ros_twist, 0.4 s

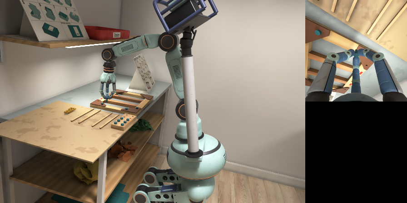R 454 20 87, -1 1 -100, 100 -2 -1, 11, tips 0 -13 147, 12 6 147, -13 7 147. Base. Camera -142 1296 534, 23 -92 -31, -95 -27 12

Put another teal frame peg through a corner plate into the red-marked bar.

twist: {linear: {x: 0.165, y: -0.116, z: -0.026}, angular: {x: 0.00, y: 0.00, z: 0.00}}
gripper: {position: 0.000}
thumb: {thumb_x: 0.000, thumb_y: 0.000, thumb_z: 0.000}
index: {index_x: 0.000, index_y: 0.000, index_z: 0.000}
middle: {middle_x: 0.000, middle_y: 0.000, middle_z: 0.000}
cmd_vel: {linear: {x: 0.000, y: 0.000}, angular: {z: 0.000}}
